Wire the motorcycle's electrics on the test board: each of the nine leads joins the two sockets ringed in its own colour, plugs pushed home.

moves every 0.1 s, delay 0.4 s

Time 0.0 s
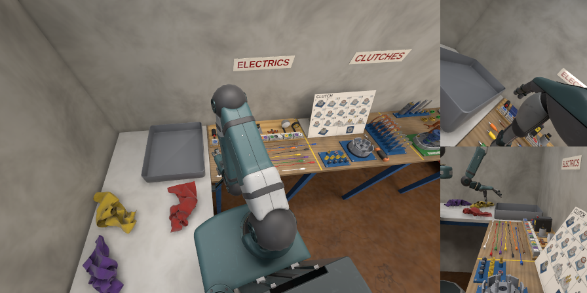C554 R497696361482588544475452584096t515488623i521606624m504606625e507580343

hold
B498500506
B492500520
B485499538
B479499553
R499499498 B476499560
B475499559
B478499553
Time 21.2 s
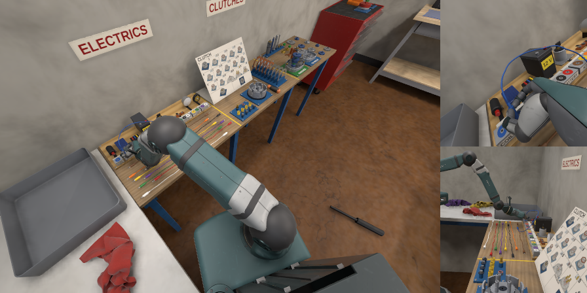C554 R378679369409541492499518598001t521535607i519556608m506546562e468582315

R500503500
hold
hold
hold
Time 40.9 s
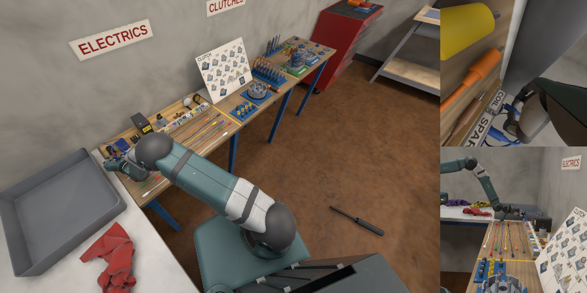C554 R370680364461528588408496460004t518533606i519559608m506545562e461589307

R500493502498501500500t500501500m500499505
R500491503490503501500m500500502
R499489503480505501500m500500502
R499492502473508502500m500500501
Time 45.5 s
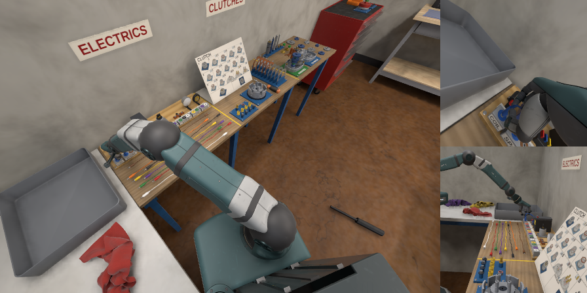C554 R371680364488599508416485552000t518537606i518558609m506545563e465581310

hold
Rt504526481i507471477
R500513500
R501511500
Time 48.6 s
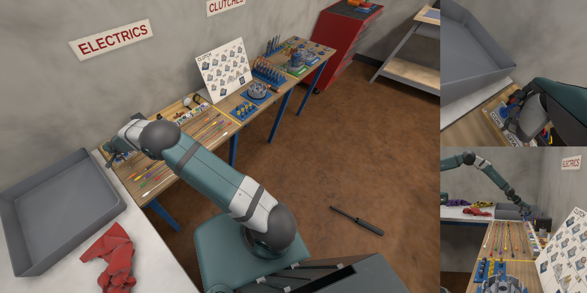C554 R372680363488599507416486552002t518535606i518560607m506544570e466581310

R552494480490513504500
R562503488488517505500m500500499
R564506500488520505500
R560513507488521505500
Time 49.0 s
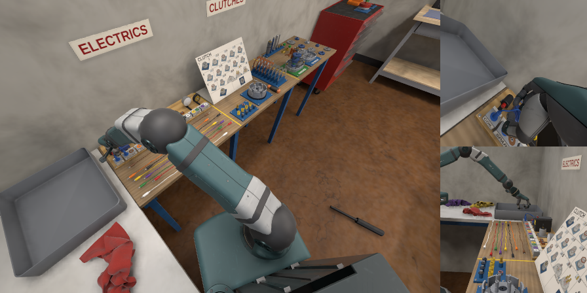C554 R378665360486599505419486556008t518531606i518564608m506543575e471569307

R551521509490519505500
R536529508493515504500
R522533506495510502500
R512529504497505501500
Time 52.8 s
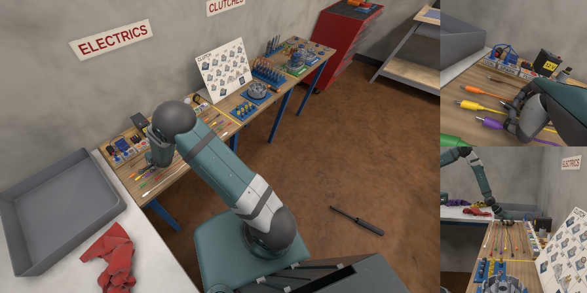C554 R410695356470594487451497587000t518535605i519556607m506543571e475570314

Rm500500497
hold
hold
R500500501501500500500t502521487m500501498
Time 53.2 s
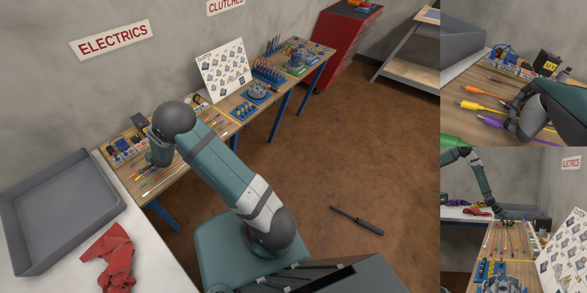C554 R410695356470594487451497587000t518535606i519556608m506543567e475570314

R500490501502499500500
R501477501504496499500
R502467501511489498500t502517490i504483489m500501498
R502464501519483496500t501513493i503487492m500501498
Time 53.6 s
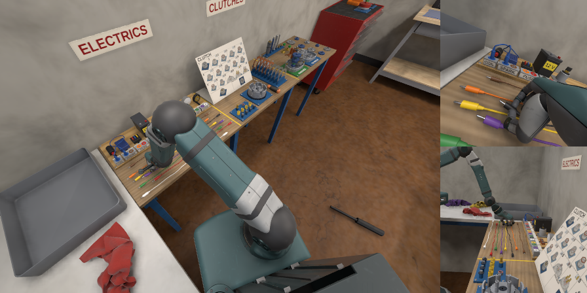C554 R410695356470594487451497587000t518535606i519556608m506543565e475570314

R501465502524479494500t501510495i502490494
R500467502527477493500
R500470502530477493500t501511494i502489493
R500472503531479492500t501512493i503488492m500500501
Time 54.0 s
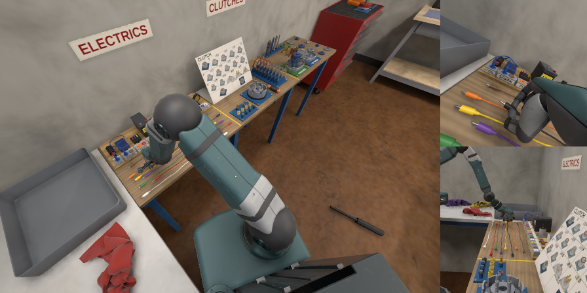C554 R411685356473596496441487580000t518536606i519556608m506545563e479563311

R499474507531480491500t501514492i502486491
R498478512532482491500
R496485518533484491500t501515491i503485490
R494492523534486490500t502517490i503484489
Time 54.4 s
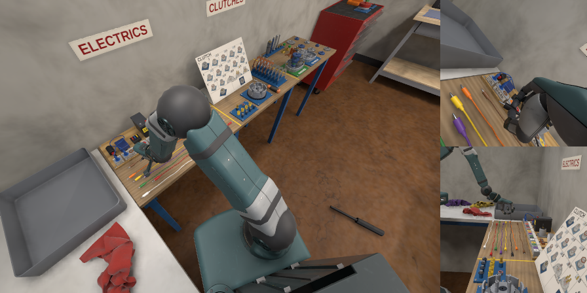C554 R411671359480594529417468546000t518536606i521556609m506545562e484555306

R492498526534488489500t502519488i503482487
R490502527534490489500t503521487i504480486
R489504528533492489500
R487505529531494490500
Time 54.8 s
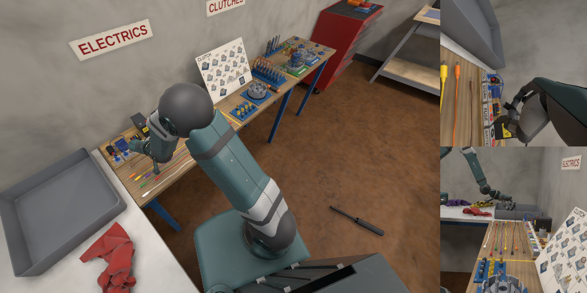C554 R410661366481573565405469507000t518536606i520556608m506545563e485553305

R486505529524496492500
R486506528516499494500
R487505524508500497500
R490504518
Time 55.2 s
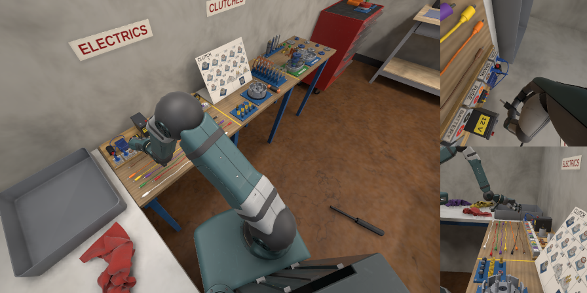C554 R406661379479538590402489481000t519536606i519556608m506545563e480562311

R495502510
R498500503
R500500500500500500500
hold
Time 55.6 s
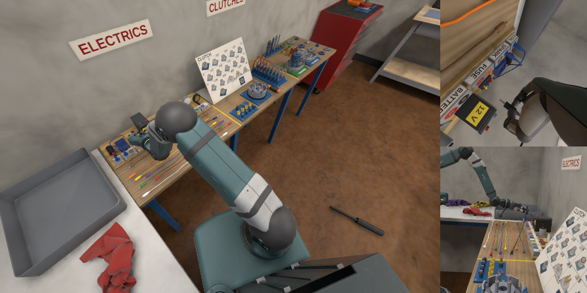C554 R400662391479520596402501479000t519536606i519556608m506545563e476572317

hold
hold
hold
hold
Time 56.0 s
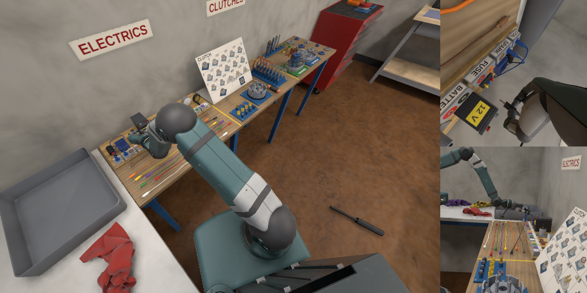C554 R399663393480520596402501479000t519536606i519556608m506545563e475574318

hold
hold
hold
hold
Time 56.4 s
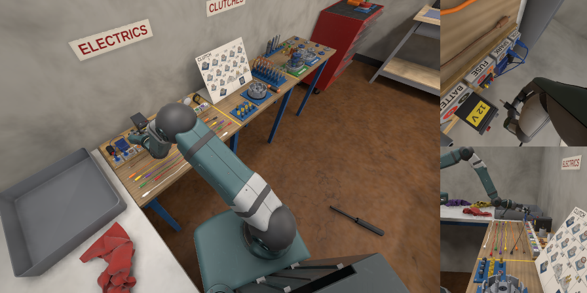C554 R399663393480520596402501479000t519536606i519556609m506545563e475574318

hold
R503504502
R505510505499501499500
R508515508498502498500
R509517509498502497500
R509517508498502497500
R508515507498502497500
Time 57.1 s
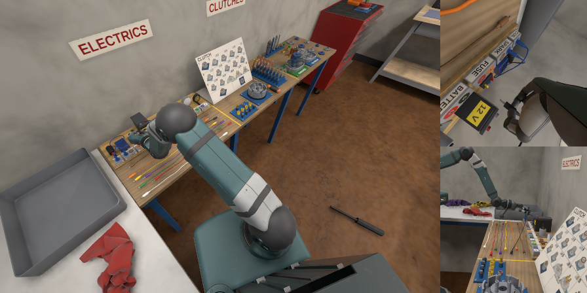C554 R400664393480520596402501479000t519536606i519556609m506545563e475575318

R507512506
R505509504499501499500
R502508502
R501508501
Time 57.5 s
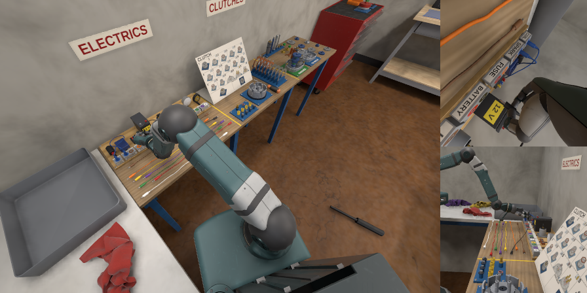C554 R403671396483523596402504482000t519536606i519556609m506545563e475578321

R500509500
R500508500
R500505499
R501503498
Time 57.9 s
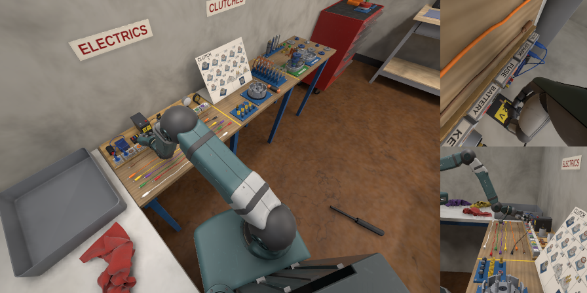C554 R405675398485525596402506483000t519536606i519556609m506545563e475581323

hold
hold
hold
hold
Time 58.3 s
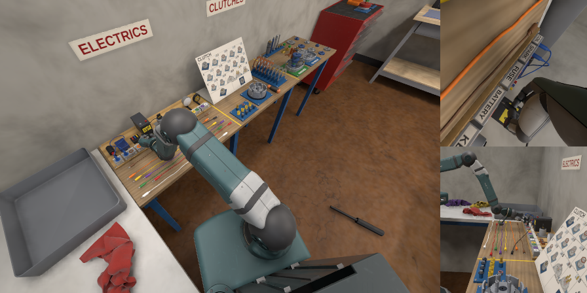C554 R405678398485525596402506483000t519536606i519556609m506545563e474583323

R500501499t503526481i506476479
R500503499t503527479i506475477
R501507499500500501500
R501510499499500502500i507474477
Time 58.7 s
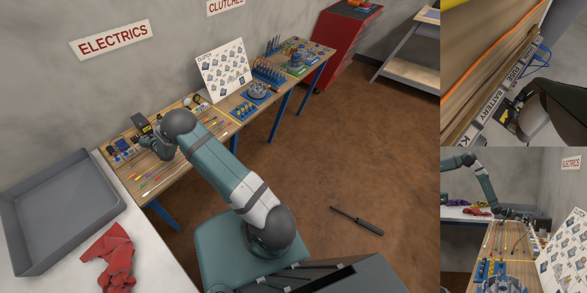C554 R405679398485525596402505483000t519536606i518556609m506545563e474584323

R501513499499501503500
R501514499499501503500
R501513499
R501514499499500500500
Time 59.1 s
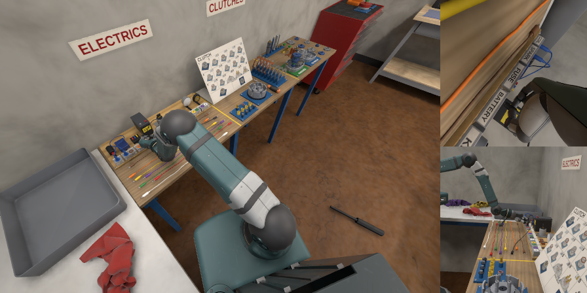C554 R405680398485525596401504483000t518537606i519556609m506545563e474585324

R501513499499500500500
hold
R501507500500500497500
R500503500500499496500
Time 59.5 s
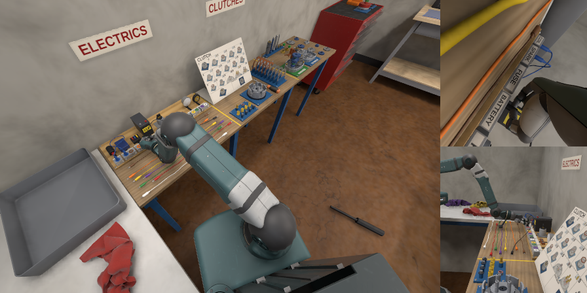C554 R405682398485525596401500484000t515537606i518556609m506545563e472588325

hold
R500503500
R500503500500500499500
hold
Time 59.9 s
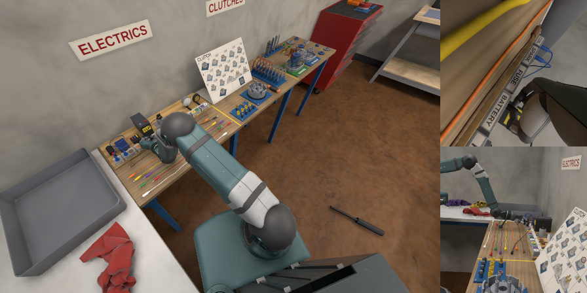C554 R405682398485525596401501484000t514537606i518556609m506545563e473588325

hold
R500502500t505521485i505479483
R500499499t502508496i502492496
R501489495t500499500i500501500
R504477490500499500500t499497500i499503500
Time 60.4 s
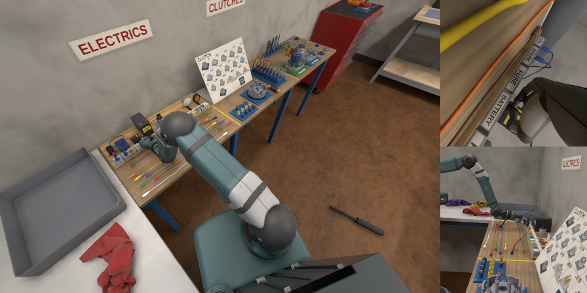C554 R405682398485525596401502484000t515537606i518556609m506545563e473587324

R514466485499500500500t499495500i499505499
R527465484496502500500t501494500i499507499m500499505
R542472497492506501500t502496500m500498507
R555480513489511502500i500502499m500498507
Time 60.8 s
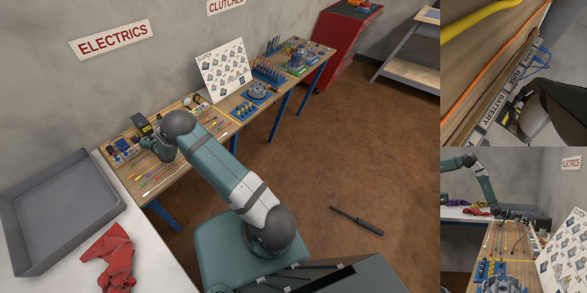C554 R406679396484526595401502483000t516536607i519557610m506545563e474585323

R560487527486515502500m500500506
R559492536484517503500t501500500m500500505
R557496542483518504500
R555499544483519505500
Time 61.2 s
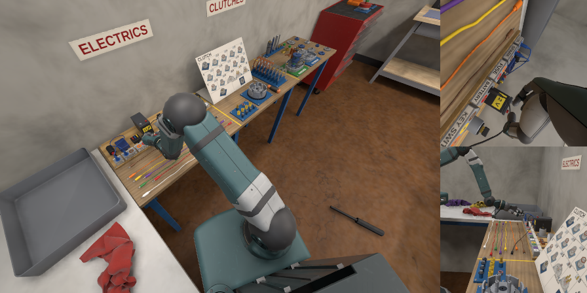C554 R419666392490533594401500489008t516531606i518563608m506544568e481568319

R554499545483519505500
R554499545483520506500
R553499545484520507500
R553500545485520507500
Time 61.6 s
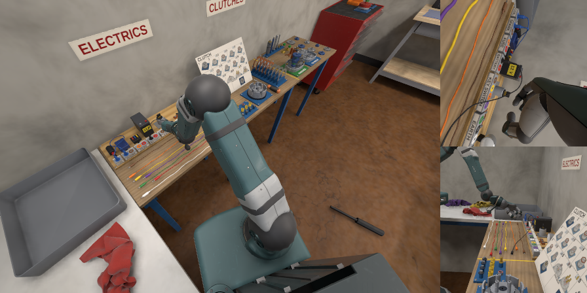C554 R444664406509555583401495514008t517531606i518563608m506543574e494559321

R553502544486520506500
R553505543487519506500
R549511540489517506500
R544517536492515505500
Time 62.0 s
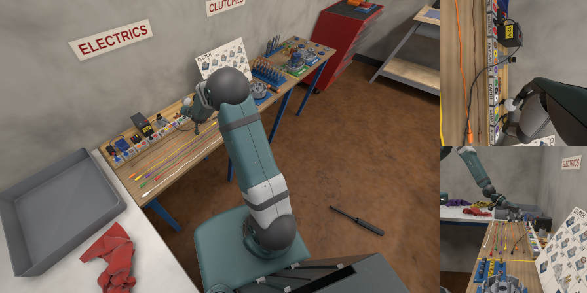C554 R468665425525575562411493545008t517531606i518563608m506543574e505559327

R534523527494511504500
R525526520496508503500
R517524513498505502500
R511519508500503501500
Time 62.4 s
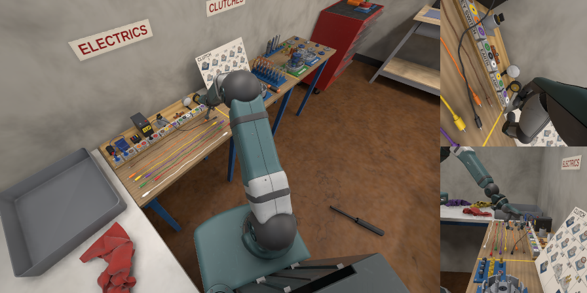C554 R489669441531587539427495568008t517531606i518563608m506543574e513565336

R505511504
hold
hold
hold
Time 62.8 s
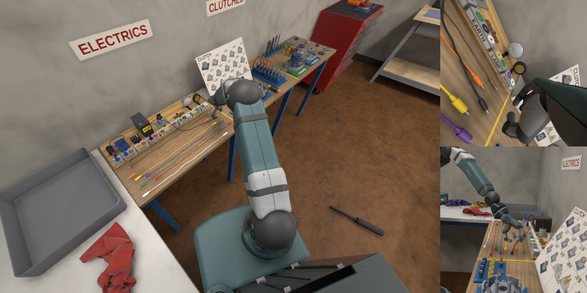C554 R499679448531590530436497577008t517531606i518563608m506543574e517576344

hold
R494509493498501502500
R489519486496503504500
R488524485495504505500
R489524488496504505500
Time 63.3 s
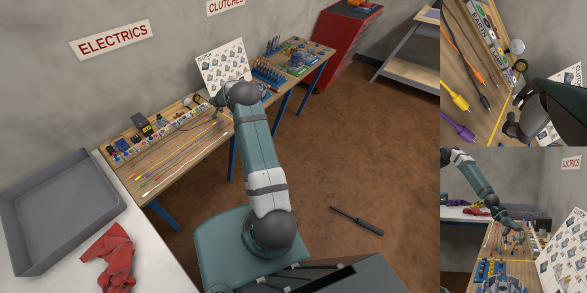C554 R500681449532590531436496577008t517531606i518563608m506543574e518579345

R493521493498503503500
R497517497
R499509499
R499503500500500500500
